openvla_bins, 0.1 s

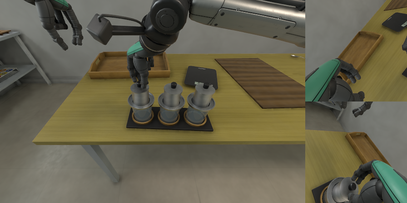R -38 -61 360, 0 70 71, -50 -62 61, 27, tips 14 26 125, 24 68 125, 6 68 125, -10 41 63, -21 39 56. L -234 -169 336, 1 72 69, -34 65 -68, 27, tips 15 -25 125, 23 -68 126, 6 -67 126, -10 -40 66, -22 -39 59. Base. Head 0 24. Camera 527, 0 -73 -69

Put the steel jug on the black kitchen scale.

128 126 127 128 128 128 72 128 128 128 128 128 128 128 128 128 128 128 128 128 128 128 128 128 128 128 128 128 73 128 128 128 128 128 128 128 128 128 128 128 128 128 128 128 128 128 128 128 128
